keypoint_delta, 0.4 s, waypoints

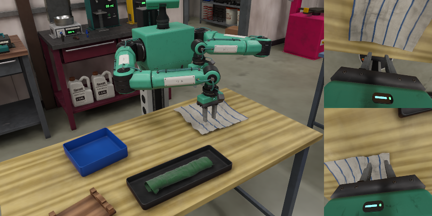R 190 654 1096, 1 100 0, -87 1 -48, 38. L 175 624 1407, 1 100 0, -87 0 -49, 38. Base. Camera 736, -2 48 88, 100 4 0

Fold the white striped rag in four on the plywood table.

R578468549499500500499500500 L500500500500500501500500501 B500500500
